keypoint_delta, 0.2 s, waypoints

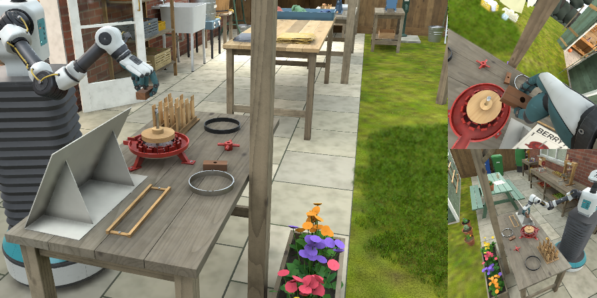R -281 449 1551, 4 99 13, 96 0 -30, 31, tips 14 24 124, 23 70 125, 6 70 125, -10 43 56, -22 42 51. Base. Camera 1509, 0 40 92, 100 1 0

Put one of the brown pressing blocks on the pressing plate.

R500527500514500496485500506t501516496i499492498m500492498r500500500l501499501 B500500500
